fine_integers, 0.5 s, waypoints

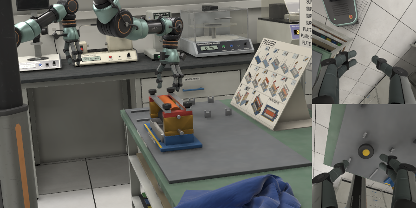R 523 -171 930, -15 2 -99, -10 -100 0, 73, tips 0 -46 145, 12 45 147, -12 45 147. L 413 271 1017, 0 0 -100, 19 98 0, 36, tips 0 27 145, 12 -26 147, -12 -25 146. Base. Camera -958 -1512 1332, 71 67 -23, 68 -73 -5
52343,-17112,93019,-31189,1509,2393,7321,0,-4575,14526,1152,4457,14670,-1151,4454,14687,41346,27062,101663,2948,31268,-22,3568,0,2721,14533,1151,-2580,14660,-1152,-2534,14633,0,0,0

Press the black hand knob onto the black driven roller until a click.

51827,-17670,88269,-31227,1510,2332,7374,0,-4586,14523,1152,4515,14667,-1151,4487,14687,41361,27084,101649,2949,31278,-24,3555,0,2731,14530,1151,-2570,14666,-1151,-2568,14571,0,10,2
